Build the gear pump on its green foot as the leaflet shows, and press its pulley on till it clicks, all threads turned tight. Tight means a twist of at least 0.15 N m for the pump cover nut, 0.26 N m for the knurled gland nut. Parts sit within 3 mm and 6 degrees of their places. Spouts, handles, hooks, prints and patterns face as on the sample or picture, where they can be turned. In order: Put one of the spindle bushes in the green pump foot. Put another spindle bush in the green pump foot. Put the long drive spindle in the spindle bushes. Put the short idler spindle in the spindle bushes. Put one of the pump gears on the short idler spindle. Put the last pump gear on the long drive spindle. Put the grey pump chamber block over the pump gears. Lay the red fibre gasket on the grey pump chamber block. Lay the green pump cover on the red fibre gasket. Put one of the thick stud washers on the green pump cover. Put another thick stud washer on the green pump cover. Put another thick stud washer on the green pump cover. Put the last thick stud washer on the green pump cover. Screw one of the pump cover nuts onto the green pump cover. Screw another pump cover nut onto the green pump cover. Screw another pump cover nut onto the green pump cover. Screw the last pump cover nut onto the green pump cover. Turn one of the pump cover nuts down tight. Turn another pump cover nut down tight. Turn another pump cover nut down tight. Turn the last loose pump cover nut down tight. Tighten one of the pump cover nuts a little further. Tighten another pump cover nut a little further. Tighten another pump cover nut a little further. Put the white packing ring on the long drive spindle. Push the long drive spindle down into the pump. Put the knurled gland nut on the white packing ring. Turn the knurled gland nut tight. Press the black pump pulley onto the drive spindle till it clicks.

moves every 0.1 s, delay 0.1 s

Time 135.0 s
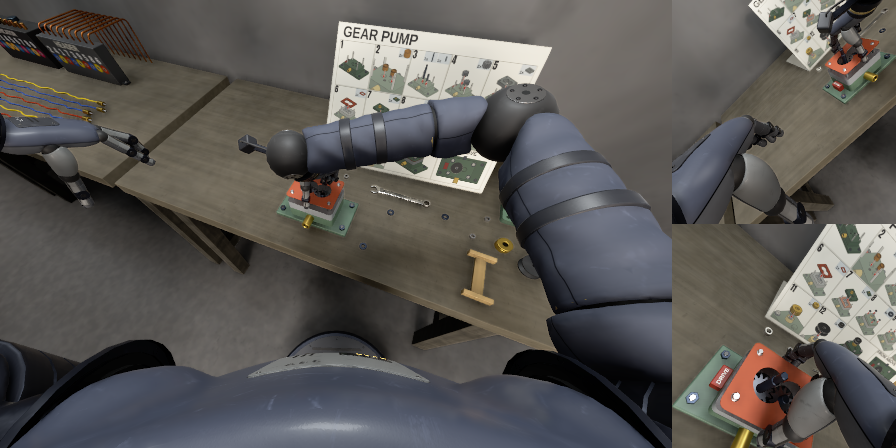C559 R486612345498600499539502592090t515495624i524599625m506600625r490541562l479540556e557548317 L401578322500600500448500415096t515512623i521394624m504394625r487393622l472396602e360544229 E501558

R500509500
R500512500
R500511500
R500507500
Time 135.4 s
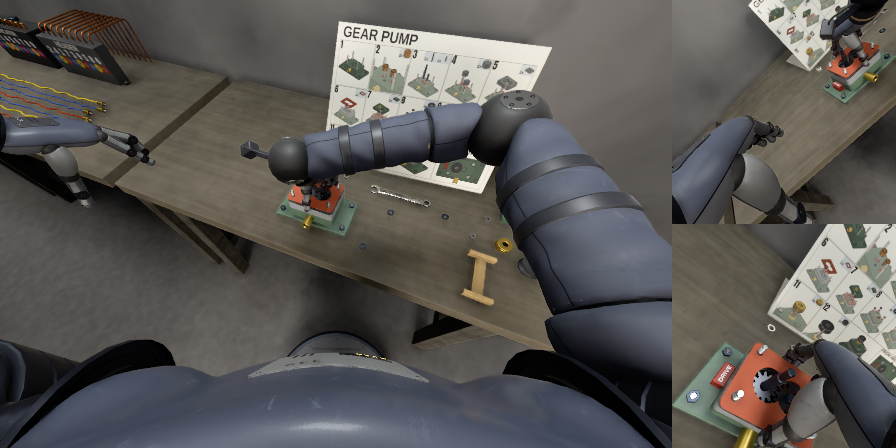C559 R486617345498600499539502592090t515495624i524600625m506600625r490541562l479540556e557551317 L401578322500600500448500415096t515512623i521394624m504394625r487393622l472396602e360544229 E501558

R500503500
hold
hold
hold
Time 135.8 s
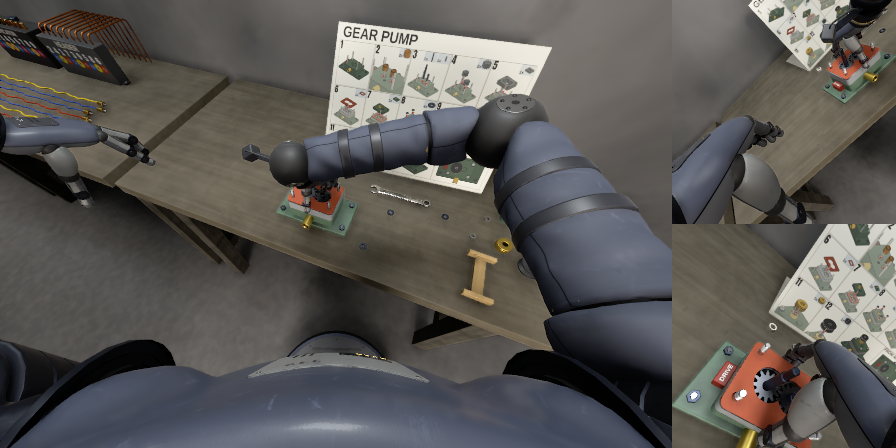C559 R486618345498600499539502592090t515495624i524600625m506600625r490541562l479540556e556551317 L401578322500600500448500415096t515512623i521394624m504394625r487393622l472396602e360544229 E501558

hold
Rt500501500i500498500
R500499499t500501500i500500501
R500498500t500499500i500502500m500502500
R500498500t500497500i500502500m500503500
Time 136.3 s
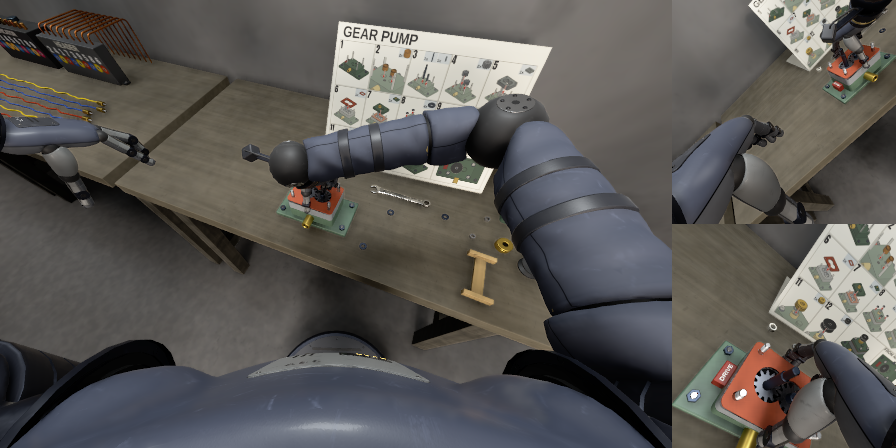C559 R486617345498600499539502592093t515494624i524601625m506602625r490541562l479540556e556551317 L401578322500600500448500415096t515512623i521394624m504394625r487393622l472396602e360544229 E501558

R501495500t500496499i500503499m500504500
R501492500t500495499i500505499m500504500r500500501l500500501
R500489500r500500502l500500502
R500488500i500501500e500490501
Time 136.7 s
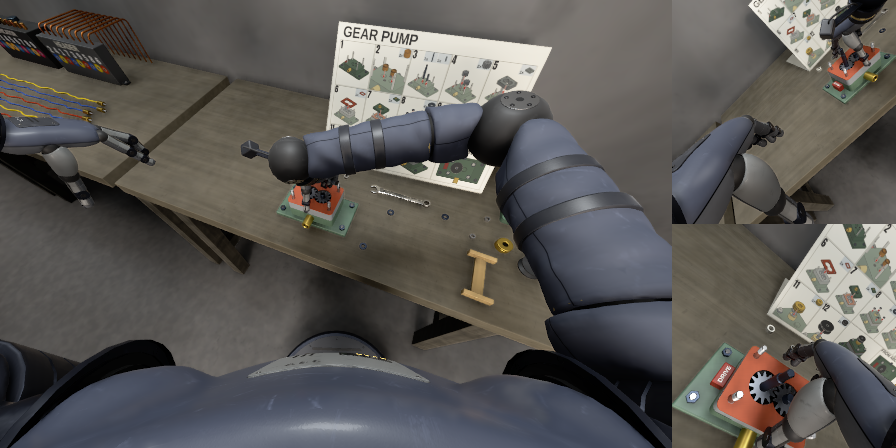C559 R486614345497600499539502592096t515489623i524607624m506606625r490541563l478539557e557550317 L401578322500600500448500415096t515512623i521394624m504394625r487393622l472396602e360544229 E501558

R500492500r500500502l500500502
R500497500
Rr500499501
Rr500499501l501500501
R501499500
R503492500500496500500
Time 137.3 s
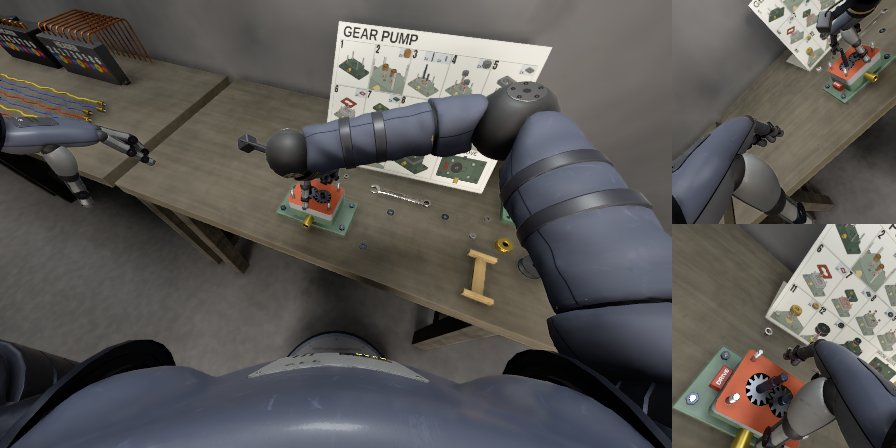C559 R486612345498600499539502592096t515488623i524606624m506606625r490540566l479539559e557548317 L401578322500600500448500415096t515512623i521394624m504394625r487393622l472396602e360544229 E501558

R507485501500492500500
R518482502500488500500
R531482504500485500500
R543486507500483500500e557486488
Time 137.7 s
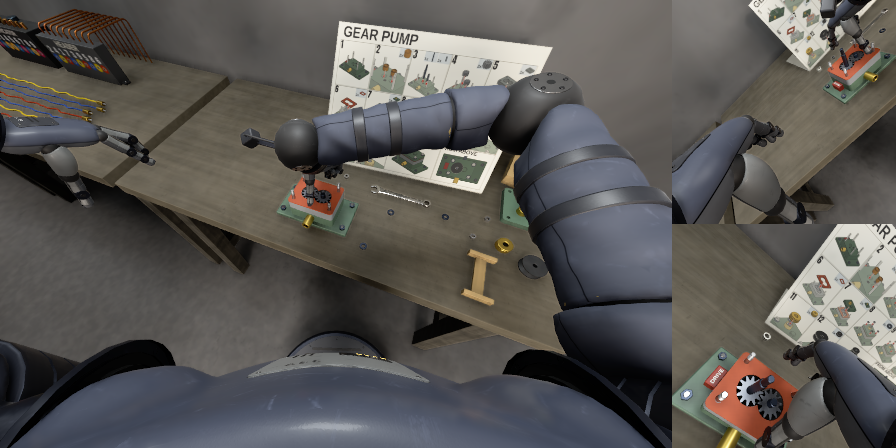C559 R492606345498600498526502596096t515488623i524606624m506606625r490540566l479539559e569543316 L401578322500600500448500415096t515512623i521394624m504394625r487393622l472396602e360544229 E501558

R551492508500484500500e562490482 Le500498501
R554497508500485500500e563496477
R555500508500486500500e561501472
R555502507500487500500e556502468
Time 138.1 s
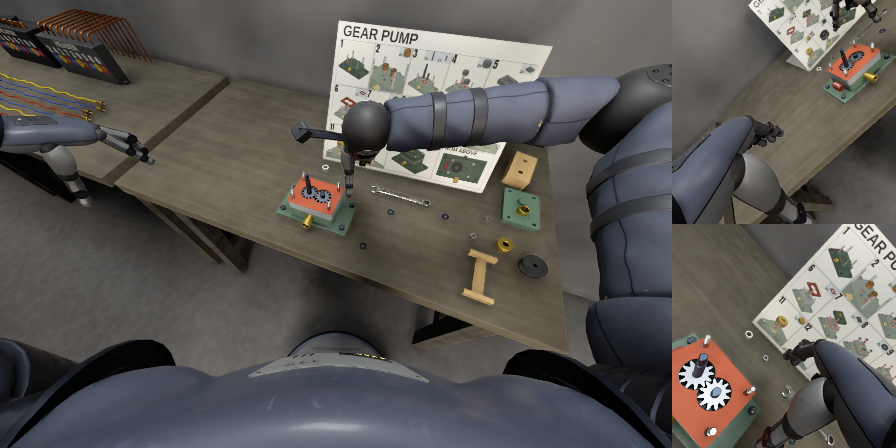C559 R516603349499600498500502600096t515488623i524606624m506606625r490540566l479539559e595541306 L401578322500600500448500415096t515512623i521394624m504394625r487393622l472396602e360543229 E501558

R554503506500486500500e552502464
R553505505501485500500e548504461
R553507503501484500500e543506459
R552510500500483500500e538505458
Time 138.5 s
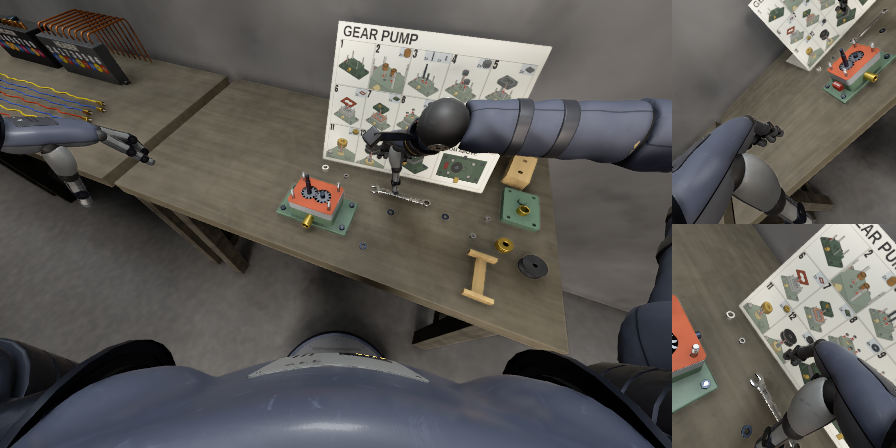C559 R540605351499600499478501598096t515488623i524606624m506606625r490540566l479539559e616542289 L401578322500600500448500415096t515512623i521394624m504394625r487393622l472396602e360543229 E501558

R551512497500482499500e532505459
R551511495500483499500e527505460
R552510495500484500500e523506461
R553508495501484500500e518505464
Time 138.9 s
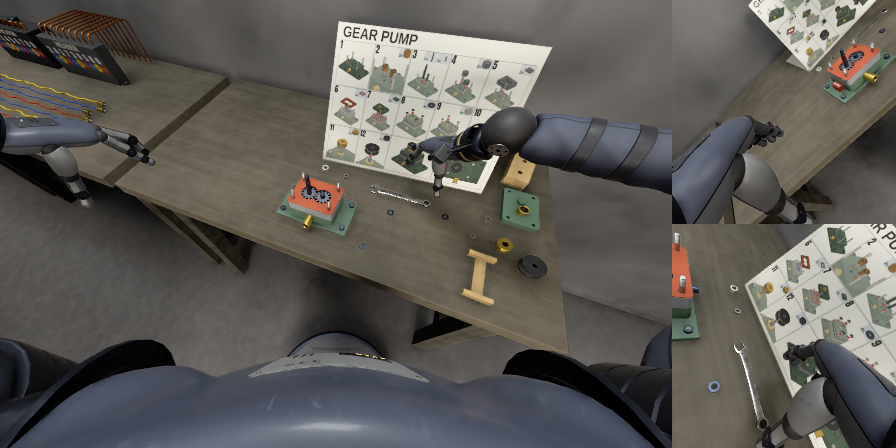C559 R559609350500600498457501590096t515488623i524606624m506606625r490540566l479539559e628545272 L401578322500600500448500415096t515512623i521394624m504394625r487393622l472396602e360543229 E501558

R554507495501485500500
R554505495500487500500
R554504495500487499500
R554504496500487499500
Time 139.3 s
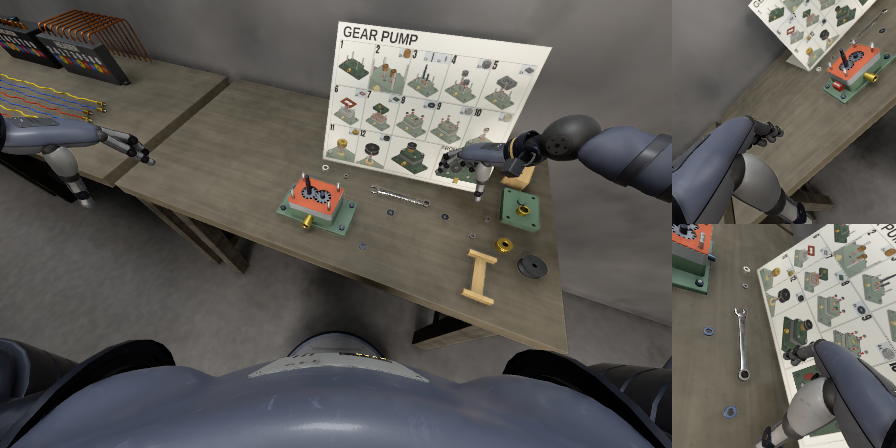C559 R582612347499600499439500580096t515488623i524606624m506606625r490540566l479539559e633547259 L401578322500600500448500415096t515512623i521394624m504394625r487393622l472396602e360543229 E501558

R554504496500487500500
R554504495500487500500
R554505495501486500500
R553508496501485500500
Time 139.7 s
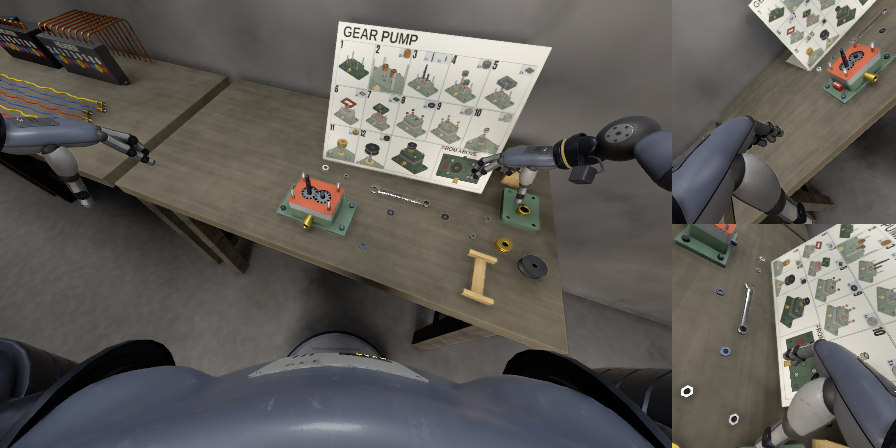C559 R606614345499600499425500567096t515488623i524606624m506606625r490540566l479539559e635549255 L401578322500600500448500415096t515512623i521394624m504394625r487393622l472396602e360543229 E501558

R550512497500484499500e496502515
R540515498500483499500
R528517499500484499500
R515519499500489499500
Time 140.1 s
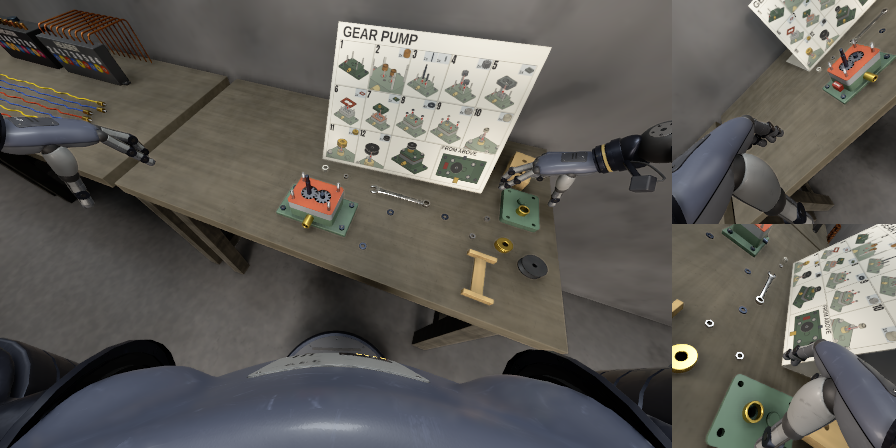C559 R625619344499600500412499547096t515488623i524606624m506606625r490540566l479539559e632552263 L401578322500600500448500415096t515512623i521394624m504394625r487393622l472396602e360543229 E501558

R506517499500495500500
R501511499500498500500
hold
R500500500
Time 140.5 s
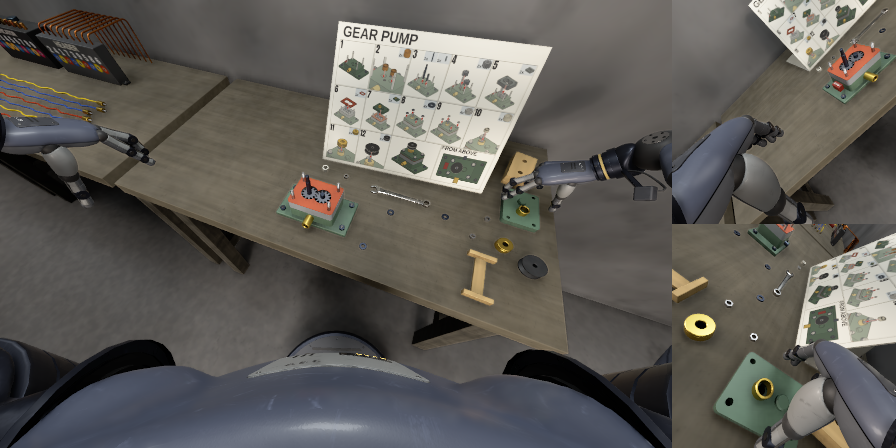C559 R628625343499600500408499540096t515488623i524606624m506606625r490540566l479539559e631554266 L401578322500600500448500415096t515512623i521394624m504394625r487393622l472396602e360543229 E501558

hold
R500500500
R500504500
R500509500
R500512500
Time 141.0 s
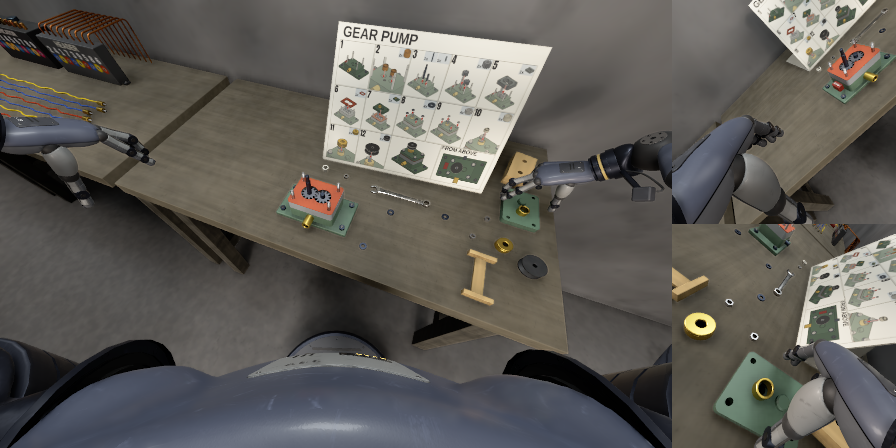C559 R628627343499600500408500540096t515488623i524606624m506606625r490540566l479539559e631555266 L401578322500600500448500415096t515512623i521394624m504394625r487393622l472396602e360543229 E501558

R500513500
R500512500
R500509500
R500505500
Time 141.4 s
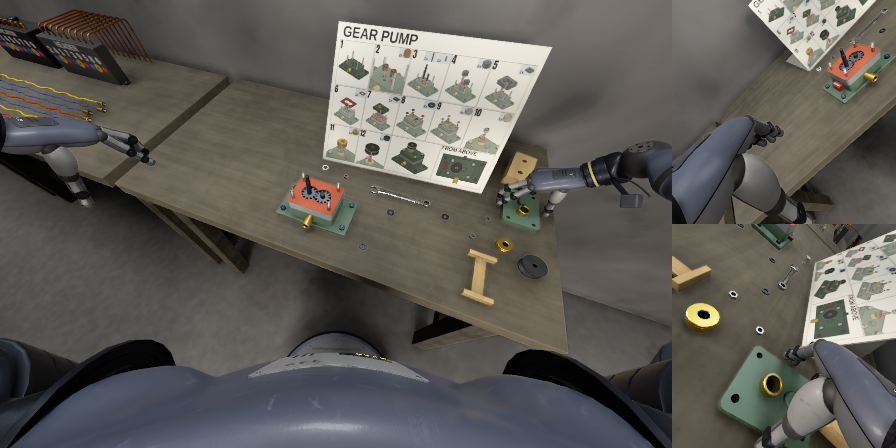C559 R628632343499600500408500540096t515488623i524606624m506606625r490540566l479539559e630557268 L401578322500600500448500415096t515512623i521394624m504394625r487393622l472396602e360543229 E501558

hold
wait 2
Rt500504501i500495501m500495500
hold
Rt500504501i500494501m500495500
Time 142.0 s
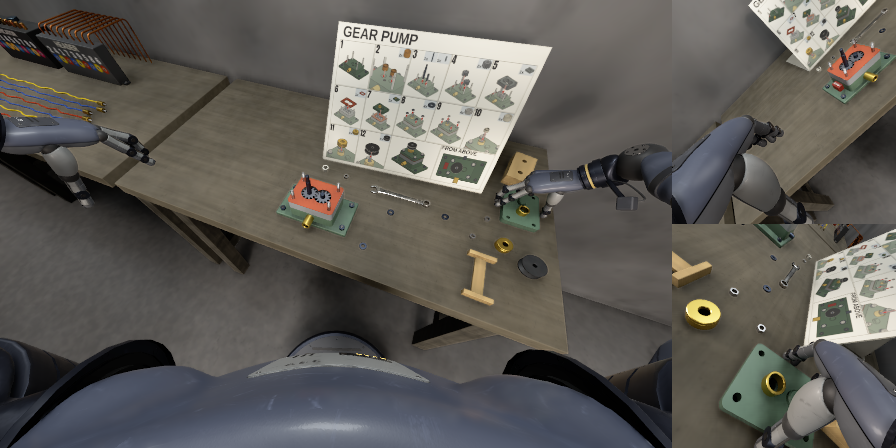C559 R628633343499600500408500540095t515491624i524601625m506602625r490540566l479539559e630557268 L401578322500600500448500415096t515512623i521394624m504394625r487393622l472396602e360543229 E501558

Rt500506500i500495500m500495500
Rt500506500i500495500m500495500
Rt501500500i500501500m500495500
Rt500514502i500493501m500494500r500500499l500500499
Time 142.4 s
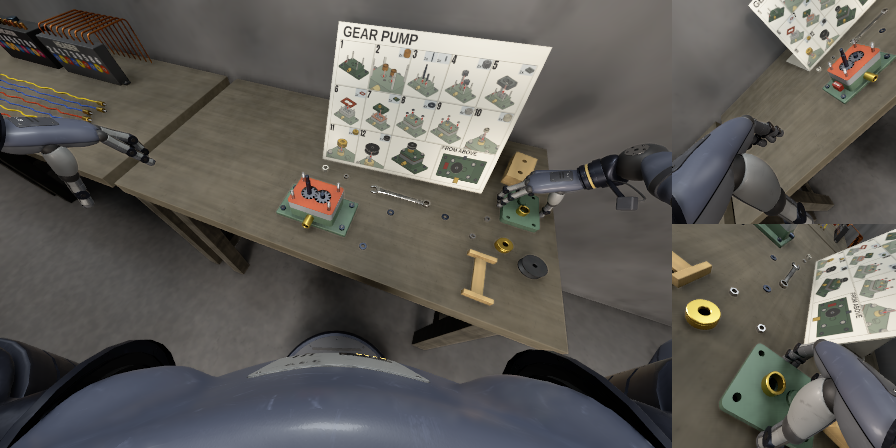C559 R628633343499600500408499540090t515494624i524599625m506598625r490540566l479539559e630557268 L401578322500600500448500415096t515512623i521394624m504394625r487393622l472396602e360543229 E501558

Rt501529502i499486502m500488500r500500497l500500497
Rt501541500i499480502m500482499
Rm500481499r500500497l501500497
R500498500t502540499i499479502m499480499r500500497
R500495500i499479501r500500497l500500498
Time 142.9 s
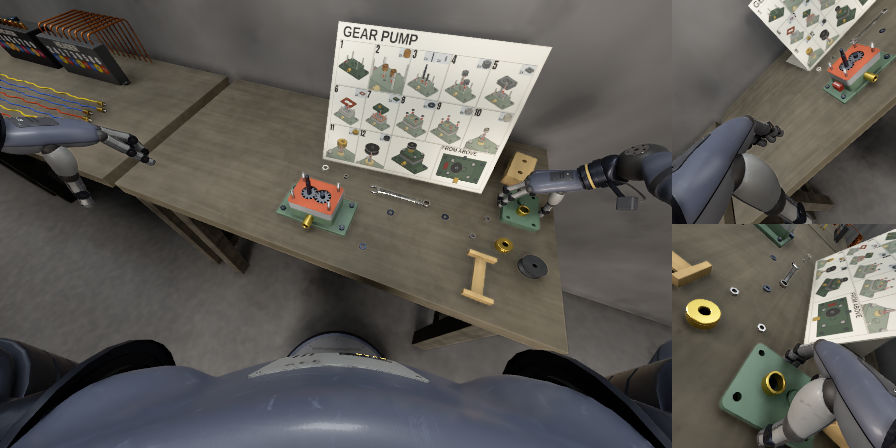C559 R628632343500600500408500540087t515496625i524598625m507598625r490540562l479539556e630557268 L401578322500600500448500415096t515512623i521394624m504394625r487393622l472396602e360543229 E501558

R500492500r500500497l500500498
R500488500
R499485500t501540498r500501497l500501498
R498484500
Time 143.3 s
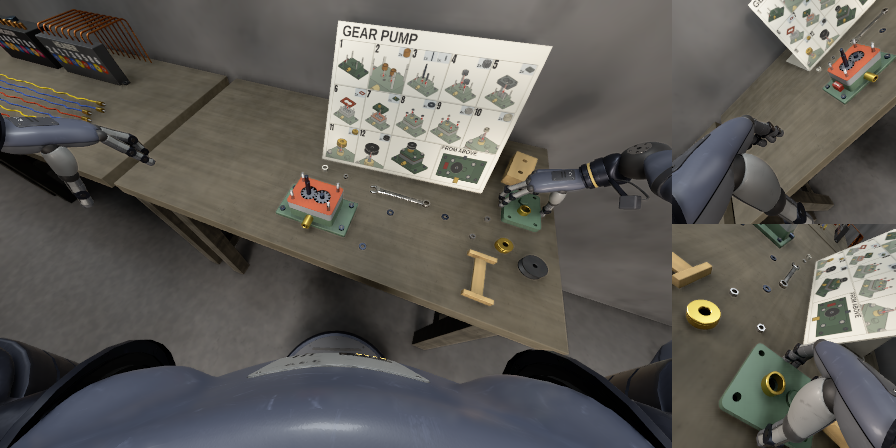C559 R628631343499600500408500540087t515496625i524597625m506598625r491540559l479540554e630556266 L401578321500600500448500415096t515512623i521394624m504394625r487393622l472396602e359543228 E501558

R498483500
Rr499501499l500501499
hold
R499496499
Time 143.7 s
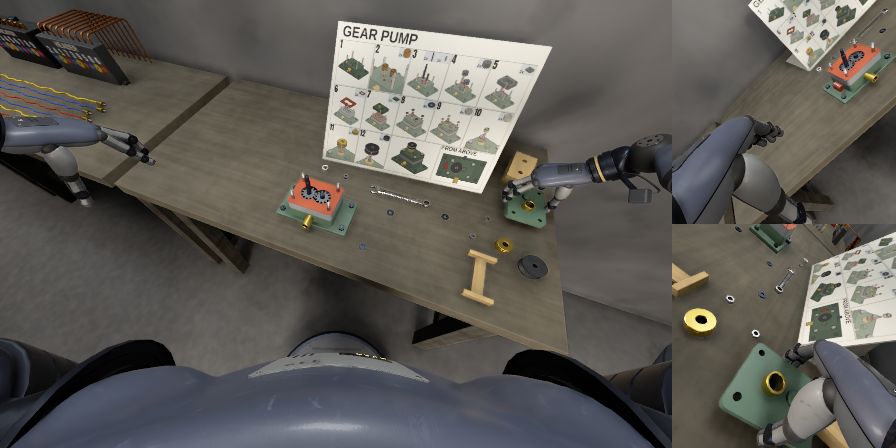C559 R628627343499600500408500540086t515496625i524598625m506598625r490541557l478541552e630555266 L401578322500600500448500415096t515512623i521394624m504394625r487393622l472396602e360543228 E501558

Rr500502499l500501499
R497491499501503499500
R494486499501506499500
R485480498500510500500e507488484 Le501500500
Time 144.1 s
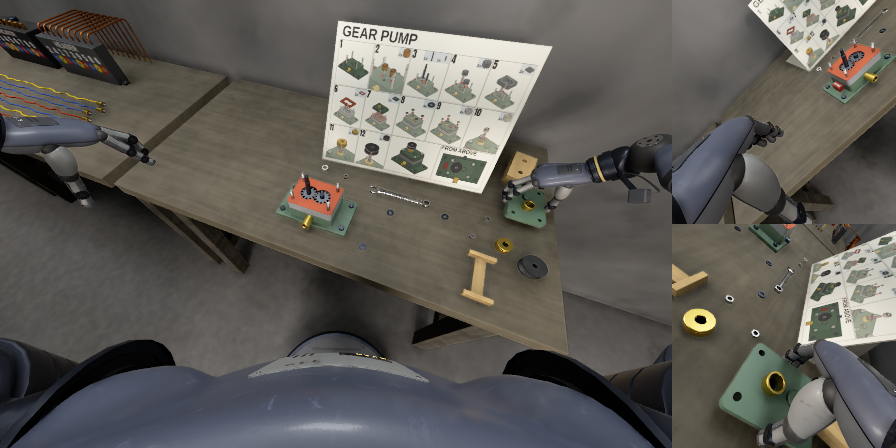C559 R628626343500600500410500543086t515496625i524598625m506598625r490543556l478542551e631554263 L401578321500600500448500415096t515512623i521394624m504394625r487393622l472396602e360543228 E501558

R472476498500514500500e509486478
R459476498500516500500e508489475
R450479498501516500500e506493479 Le500501501
R446483497501515500500e504495486
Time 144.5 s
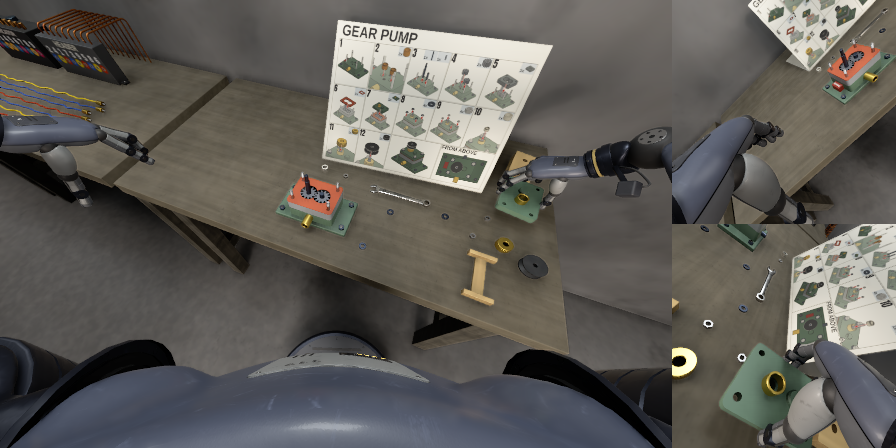C559 R612618343501600500422500563086t515496624i524598625m506598625r490543556l478542551e634549254 L401578322500600500448500415096t515512623i521394624m504394625r487393622l472396602e360543228 E501558

R444485497500513501500e502496494
R444486498500512501500e500496501
R445487498500512501500e498496506
R445487498500513501500e496496513
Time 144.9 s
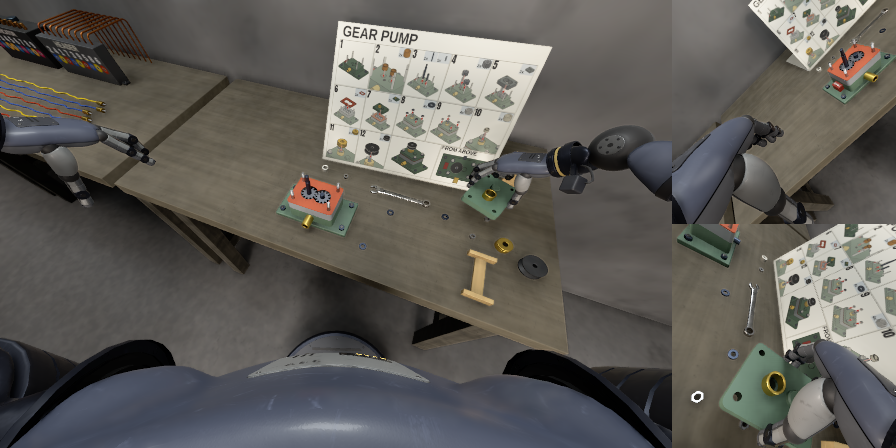C559 R591615343500600500433500575086t515496625i524598625m506598625r490543556l478542551e634548254 L401578322500600500448500415096t515512623i521394624m504394625r487393622l472396602e360543228 E501558

R445487498500514500500e495495518
R444486498500515500500e492493525
R445486499500516501500e489493530
R446486500501517501500e484494537
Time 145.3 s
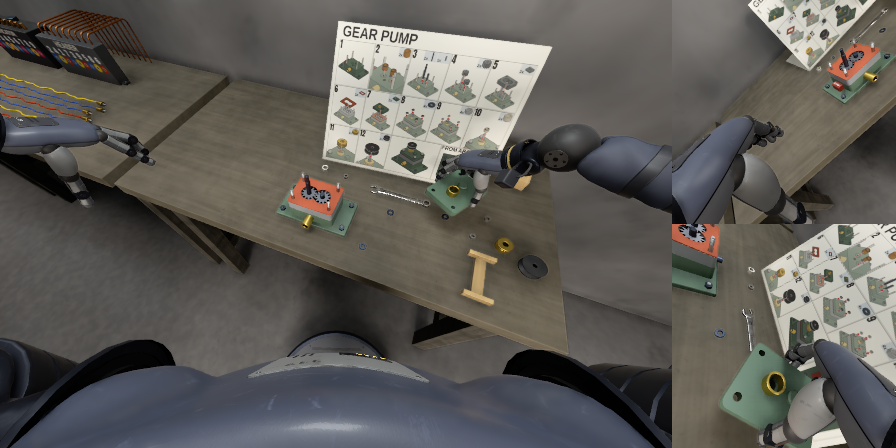C559 R568611342500600500450500587086t515496625i524598625m506598625r490543556l478542551e631545264 L401578322500600500448500415096t515512623i521394624m504394625r487393622l472396602e360543228 E501558

R448485501500519500500e478495543
R448483502500518500500e473492547
R448482501500517500500e467492548
R446480501501516501500e461490548
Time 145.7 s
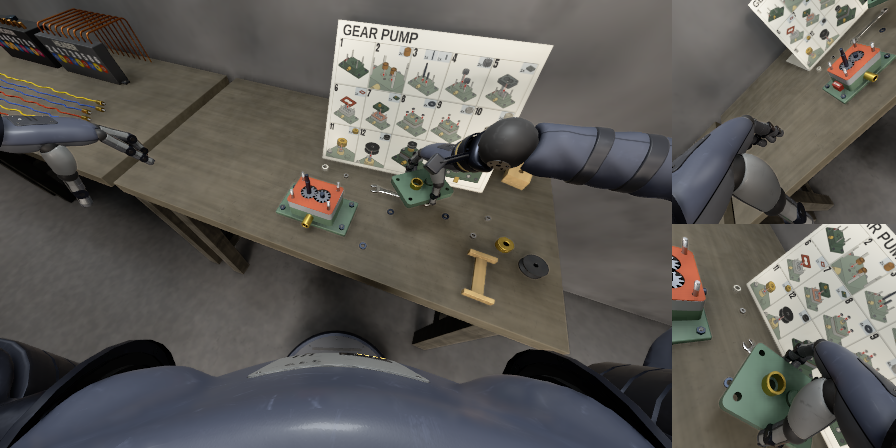C559 R542605343500600500477500597086t515496625i524598625m506598625r490543556l478542551e620543284 L401578322500600500448500415096t515512623i521394624m504394625r487393622l472396602e360543228 E501558

R447481501501515500500e454489547
R447479501500513500500e451489543
R448480500500512500500e447489538
R448480500500512500500e445488533
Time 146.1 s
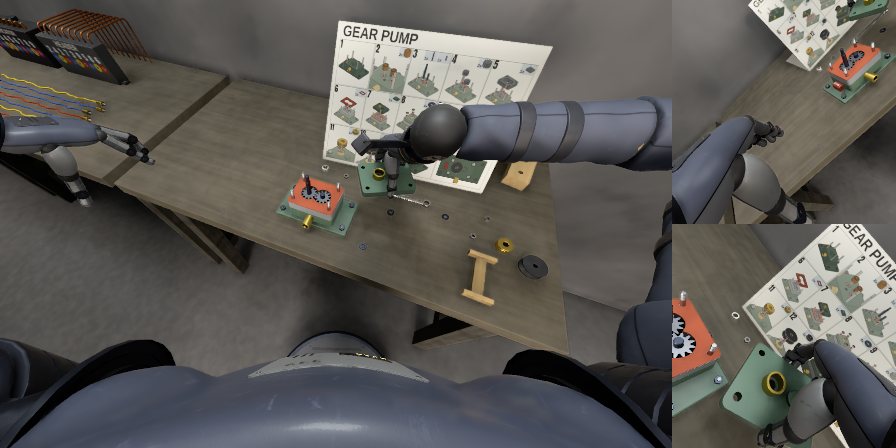C559 R522599344500600500495500600086t515496625i524598625m506598625r490543556l478542551e599539303 L401578322500600500448500415096t515512623i521394624m504394625r487393622l472396602e360543228 E501558

R448480501500512500500e442487528
R447482501500513500500e437491524
R447485500501515500500e434494519
R454492499501516500500e441495512
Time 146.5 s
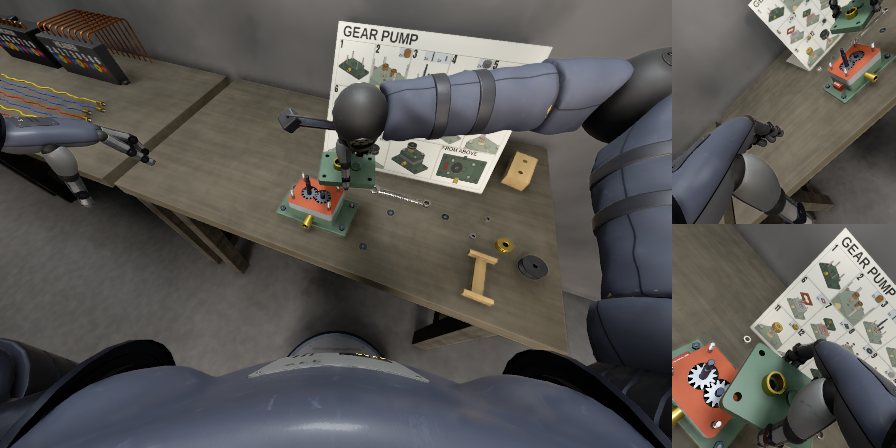C559 R499593345500600500515500599086t515496625i524598625m506598625r490543556l478542551e573536314 L401578322500600500448500415096t515512623i521394624m504394625r487393622l472396602e360543228 E501558

R465499500501516500500e451501507
R480506500500513500500e467507504
R492511499500508501500e483508502
R500509499500504501500t500539498i499479501m500480498e494506501
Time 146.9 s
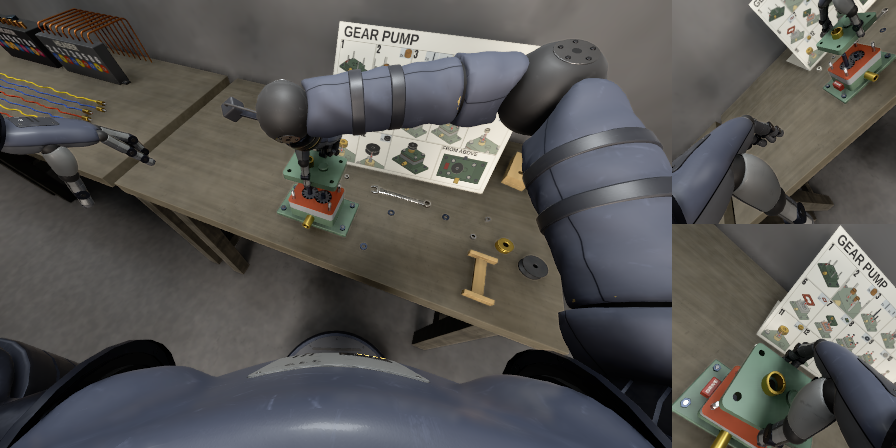C559 R486595345500600500535500594086t515496625i524598625m506598626r490543556l478542551e558538316 L401579322500600500448500415096t515512623i521394624m504394625r487393622l472396602e361543228 E501558

R501502499e498501500
R501496499501500500500e499498500
Re500498500 Le500504500
hold
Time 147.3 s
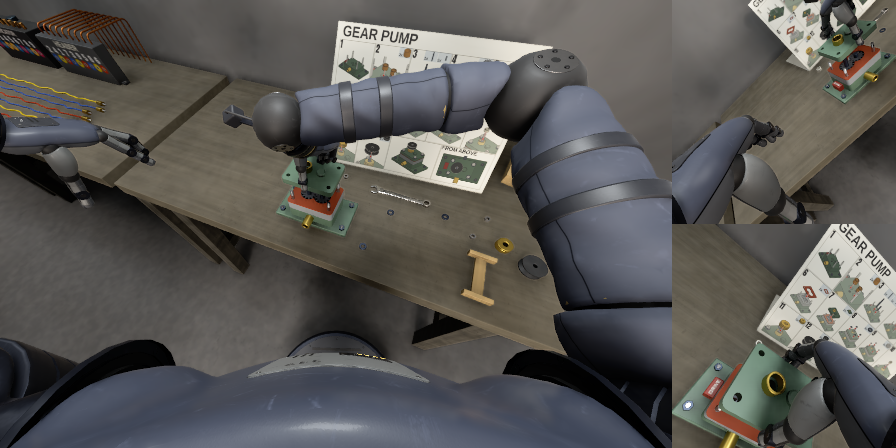C559 R486598345500600500537500593086t514496624i524597625m507598625r490543556l478542551e557539316 L401579321500600500448500415096t515512623i521394624m504394625r487393622l472396602e360543228 E501558

hold
hold
hold
hold
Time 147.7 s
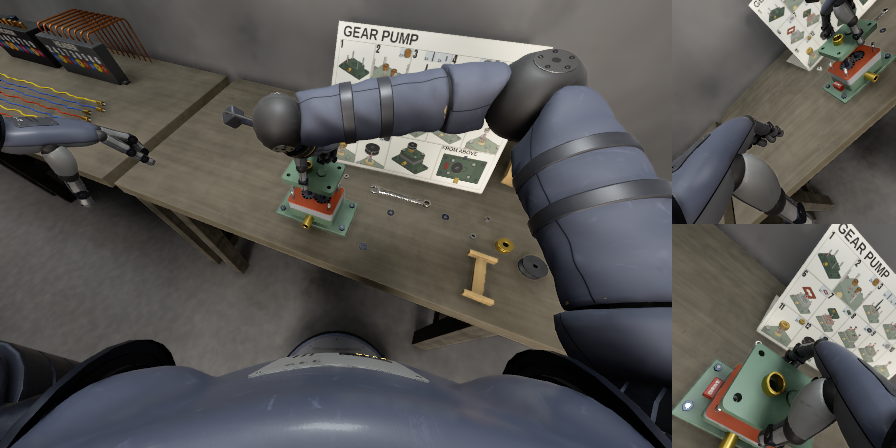C559 R486598345500600500537500593086t514496624i524597625m507598625r490543556l478542551e557539316 L401578321500600500448500415096t515512623i521394624m504394625r487393622l472396602e360544228 E501558

R500495497
hold
hold
Rt502539499
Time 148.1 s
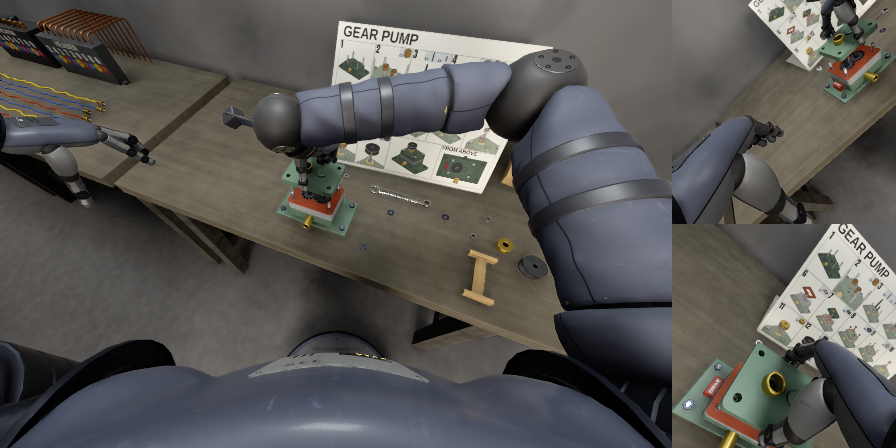C559 R486598345500600500537500593086t514496624i524597625m507598625r490543556l478542551e557539316 L401578322500600500448500415096t515512623i521394624m504394625r487393622l472396602e360544228 E501558

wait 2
R500497499500501499500
R500499499499502498500
R499500499
R500500499
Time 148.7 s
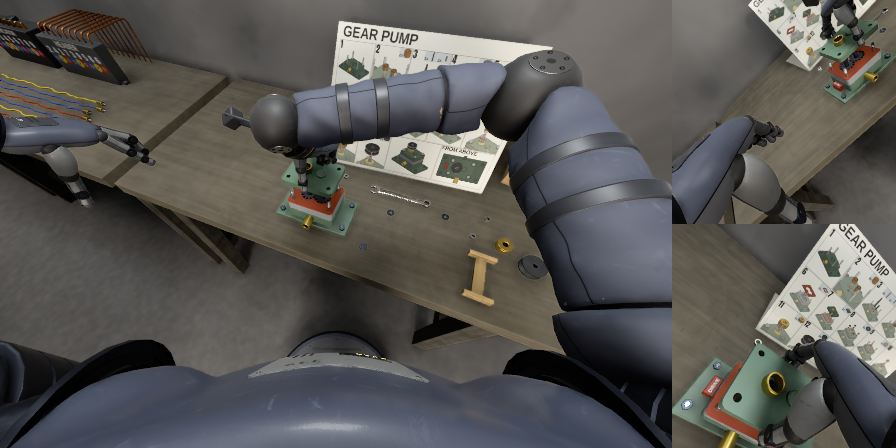C559 R486599345502600499539500592086t514496624i524597625m507598625r490543556l478542551e556540316 L401578322500600500448500415096t515512623i521394624m504394625r487393622l472396602e360544228 E501558

R501499499t503540499
R501499499
R500502499
R500505498
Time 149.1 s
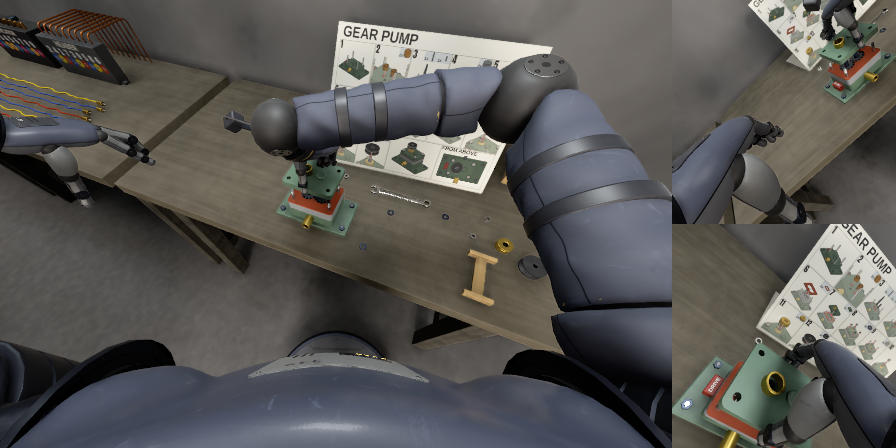C559 R486601345502600499539500592086t515496624i524597625m507598625r490543556l478542551e555541317 L401578322500600500448500415096t515512623i521394624m504394625r487393622l472396602e360544228 E501558

R500505498e499501500
R500502499e499500500
R500500499e499500500
R500499499e499500500
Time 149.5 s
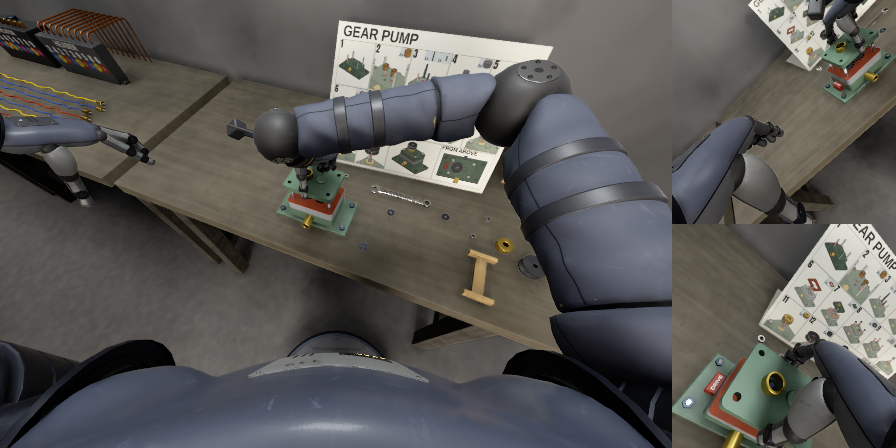C559 R486604345502600499539500592086t515496624i524597625m507598625r490543556l478542551e555542317 L401578322500600500448500415096t515512623i521394624m504394625r487393622l472396602e360544228 E501558

R501499499
R501499499
R500501499
R500503499
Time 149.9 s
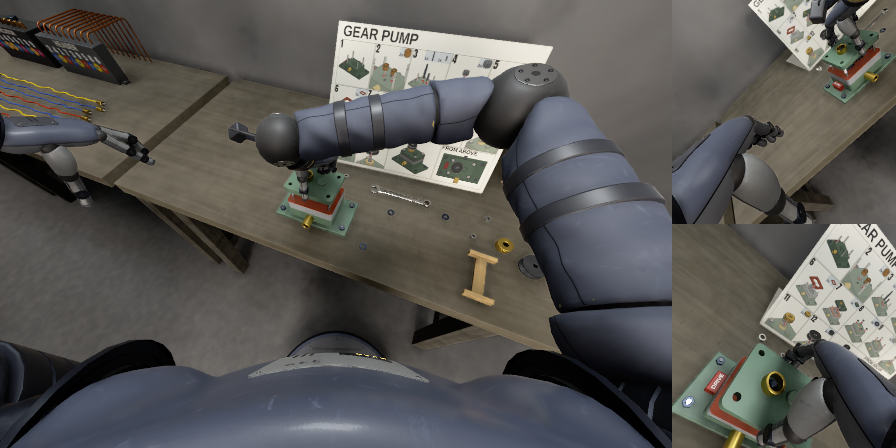C559 R486606345502600499539500592086t515496624i524597625m507598625r490543556l478542551e555543317 L401578322500600500448500415096t515512623i521394624m504394625r487393622l472396602e360544228 E501558

R500502499
R500500499
R500499499
R501500498
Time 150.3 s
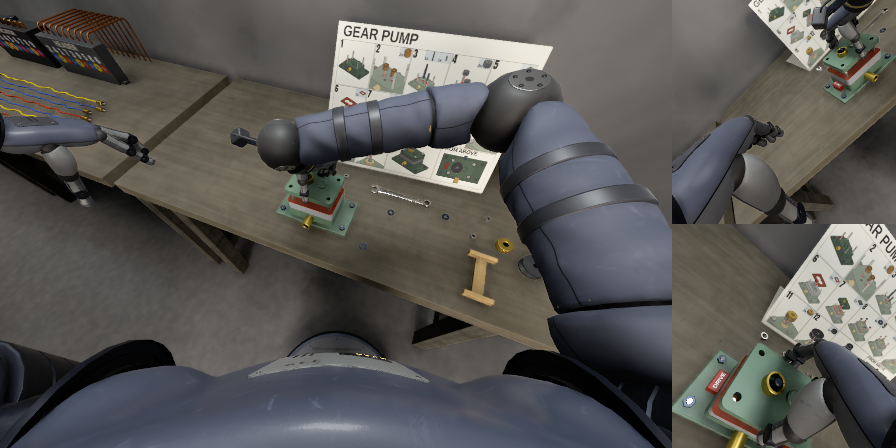C559 R486608345502600499539500592087t515496624i524597625m507598625r490543556l478542551e555544317 L401578322500600500448500415096t515512623i521394624m504394625r487393622l472396602e360544228 E501558

R500502499
R500504499
R500504499
R500502499
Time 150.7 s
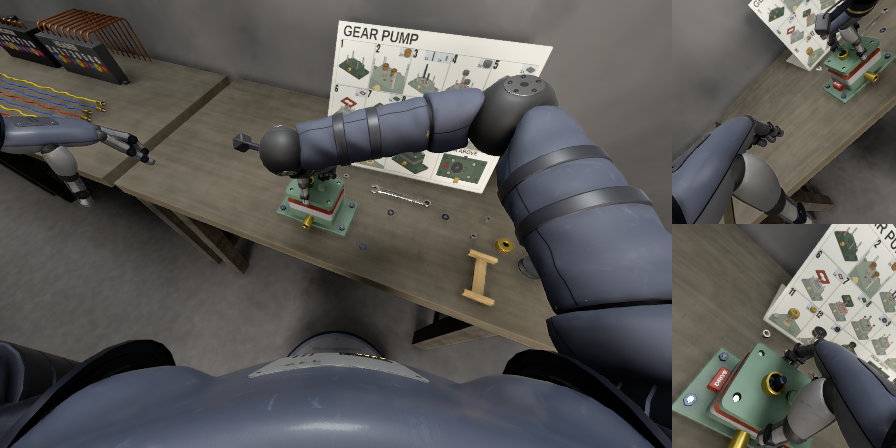C559 R486611345502600499539500592087t515496624i524597625m507597625r490543556l478542551e555546317 L401578321500600500448500415096t515512623i521394624m504394625r487393622l472396602e360544228 E501558

R500500499e498499500
R500500499e499498500
R500500499e499500500
R500502499e500501500
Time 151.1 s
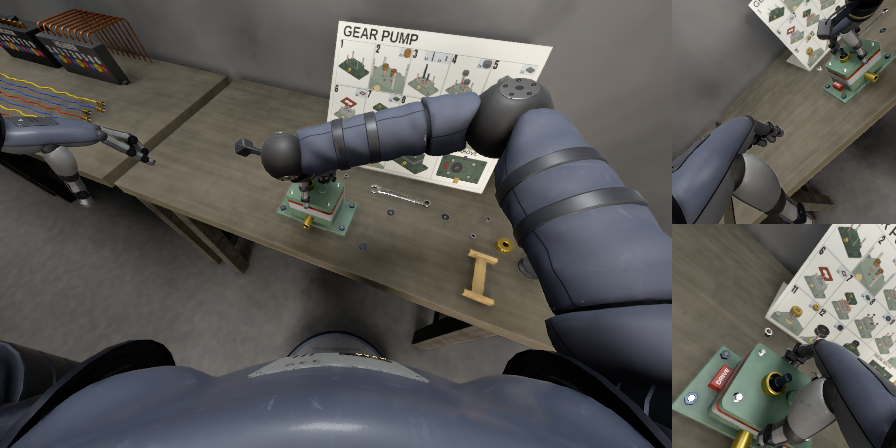C559 R486613345502600499539500592087t515496624i524597625m507598625r490543556l478542551e554547317 L401578321500600500448500415096t515512623i521394624m504394625r487393622l472396602e360544228 E501558

R501501499e500500500
Re499500500
R500496499
hold
hold
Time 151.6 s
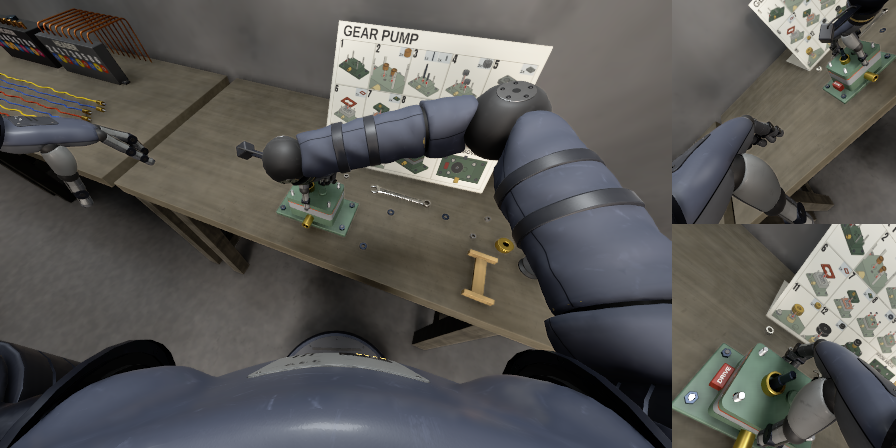C559 R486615345502600499539500592087t515496624i524597625m507597625r490543556l478542551e554548317 L401578322500600500448500415096t515512623i521394624m504394625r487393622l472396602e360544228 E501558

R500500499t501520502i499489502m500490500
Rt500501500i500500501m500500501
R500500499t500499500i500502500m500502500
Rt500498500i500502500m500502500
Rt500497500i500503500m500503500
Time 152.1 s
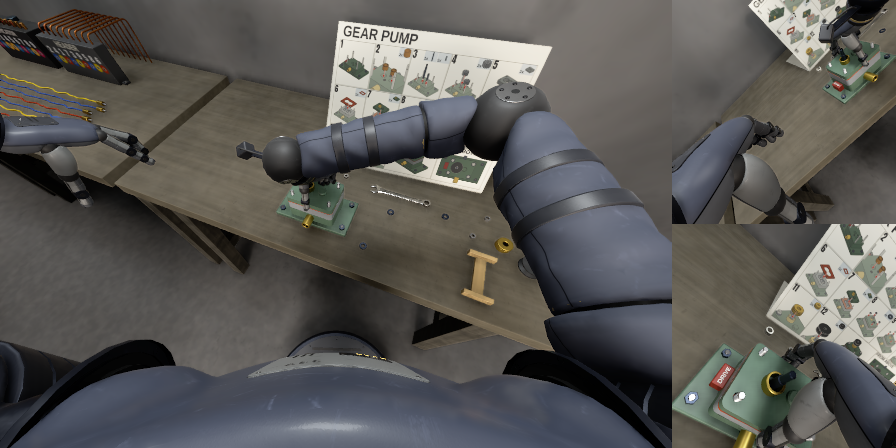C559 R486615345502600500539500592093t515493624i524601625m507600626r490543556l478542551e554548317 L401578322500600500448500415096t515512623i521394624m504394625r487393622l472396602e360544229 E501558

R501499499t500495499i500506499m500506500r500499502l500499501
Rr500497503l501498505
R501497500r500498506l500499503
R500492500r500499504l501498505
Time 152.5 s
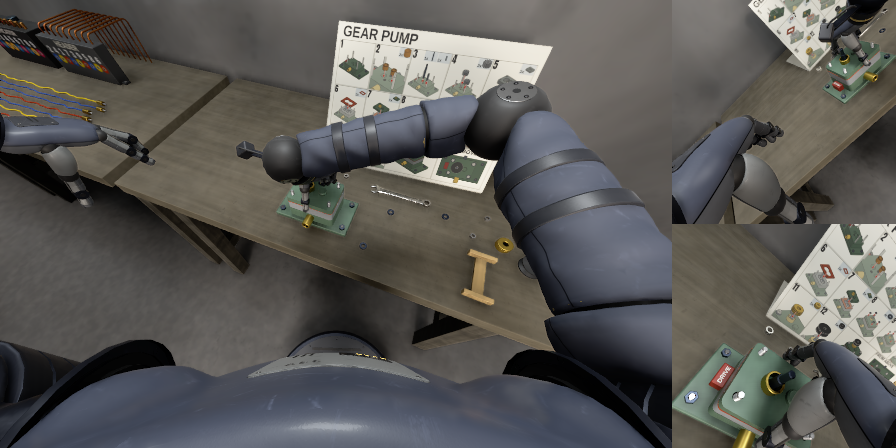C559 R486614345502600499539500592096t515488623i524605624m507606626r490540560l478541554e554547317 L401578322500600500448500415096t515512623i521394624m504394625r487393622l472396602e360544229 E501558

R500486500l500500503
R500478500r500500502
R500472499r500500502l500500502e502481499
R500472499r500500502e502482499
